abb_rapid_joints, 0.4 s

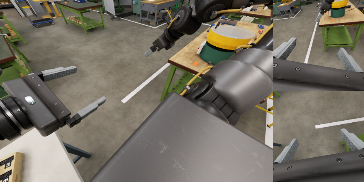R joints 27 125 -12 142 -53 -5 -44, 393 -500 322, 66 -15 -74, -1 -98 19, 110. L joints 112 22 -82 144 -31 -29 -71, 329 -95 386, 16 -94 -29, -93 -5 -36, 110. Torso joints 684. Base. Head -47 50. Camera 109 -57 576, 44 -47 -76, -73 -68 0
T_ROB_R: MoveAbsJ [27.2,125.0,-12.4,141.9,-52.7,-4.6,-43.6], vmax, fine, tool0;
T_ROB_R: g_MoveTo 110.0;
T_ROB_L: MoveAbsJ [111.8,22.5,-82.2,143.8,-30.8,-29.0,-70.7], vmax, fine, tool0;
T_ROB_L: g_MoveTo 110.0;
Set_torso [684.4];
Set_base [0.0,0.0,0.0];
Set_head [-46.8,49.7];

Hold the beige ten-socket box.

T_ROB_R: MoveAbsJ [26.4,125.1,-11.7,142.1,-52.6,-4.9,-43.0], vmax, fine, tool0;
T_ROB_L: MoveAbsJ [114.0,23.1,-85.5,143.8,-27.2,-29.2,-71.6], vmax, fine, tool0;
Set_base [15.7,0.9,6.4];
